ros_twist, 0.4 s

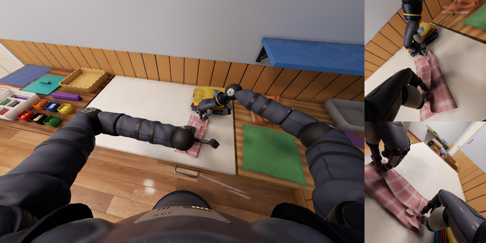R 557 -117 833, 0 2 -100, 23 97 2, 0, tips 14 37 124, 18 53 126, 7 44 71, -10 40 64, -21 39 58. L 396 -37 841, -5 1 -100, -98 20 5, 0, tips 15 -40 123, 17 -53 125, 6 -45 63, -10 -43 56, -22 -42 51. Base. Head 0 53. Camera 124 0 1376, 60 0 -80, 0 -100 0

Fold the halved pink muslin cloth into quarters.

right_twist: {linear: {x: -0.004, y: -0.010, z: 0.021}, angular: {x: -0.02, y: 0.00, z: -0.02}}
right_gripper: {position: 0.024}
right_thumb: {thumb_x: 0.000, thumb_y: -0.018, thumb_z: -0.003}
right_index: {index_x: -0.006, index_y: 0.008, index_z: -0.007}
right_middle: {middle_x: 0.000, middle_y: 0.000, middle_z: 0.004}
right_ring: {ring_x: 0.000, ring_y: 0.000, ring_z: 0.002}
right_little: {little_x: 0.000, little_y: 0.000, little_z: 0.000}
left_twist: {linear: {x: -0.020, y: -0.022, z: 0.039}, angular: {x: 0.00, y: 0.00, z: 0.00}}
left_gripper: {position: 0.000}
left_thumb: {thumb_x: 0.000, thumb_y: 0.000, thumb_z: 0.000}
left_index: {index_x: 0.000, index_y: 0.000, index_z: 0.000}
left_middle: {middle_x: 0.000, middle_y: 0.000, middle_z: 0.000}
left_ring: {ring_x: 0.000, ring_y: 0.000, ring_z: 0.000}
left_little: {little_x: 0.000, little_y: 0.000, little_z: 0.000}
cmd_vel: {linear: {x: 0.000, y: 0.000}, angular: {z: 0.000}}
head: {pan: 0.00, tilt: 0.00}
